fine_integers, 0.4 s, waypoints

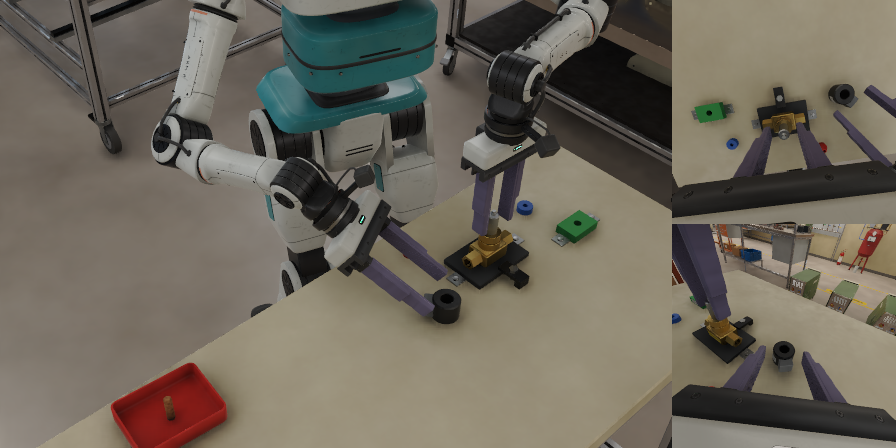R 599 -122 48, 55 61 -57, 74 -67 0, 67. L 537 16 92, 1 0 -100, 28 -96 0, 46. Base. Camera 1388 -600 1004, -69 28 -67, 38 93 0
59937,-12227,4758,-22767,-10059,-11951,6696,53669,1566,9155,31082,4485,109,4643,0,0,0

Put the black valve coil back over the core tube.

61992,-9965,2369,-22767,-10059,-11951,6396,51421,4924,14763,29986,9168,-8,4643,-6,0,1
